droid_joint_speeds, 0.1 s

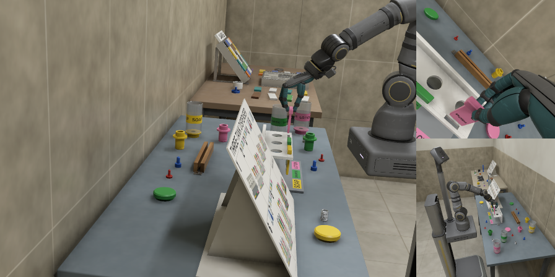R joints 16 -14 37 133 -19 26 43, 409 113 192, 1 0 -100, 100 -9 1, 7, tips 13 30 106, 18 50 106, 3 50 105. Torso joints 530. Base. Camera 610 1642 539, 3 -96 -29, -100 -5 6

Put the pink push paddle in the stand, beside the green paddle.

[0.00, 0.00, 0.00, 0.00, -0.01, 0.00, 0.01, 1.00, 0.000, 0.000, 0.000, 0.000, 0.000, 0.000, 0.000, 0.000, 0.000, 0.000, 0.000, 0.000, 0.00]
